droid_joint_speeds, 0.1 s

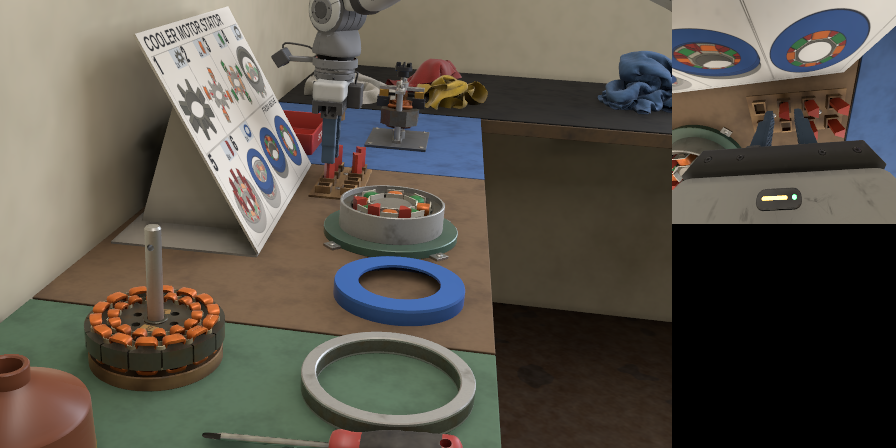R joints 41 63 55 0 62 -33, 604 -469 57, 1 0 -100, -13 -99 0, 29. Torso joints 481. Camera 581 747 382, 1 -94 -34, -100 -2 5

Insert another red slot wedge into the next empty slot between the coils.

[0.00, -0.01, 0.01, 0.00, -0.01, 0.00, 0.74, 0.000]
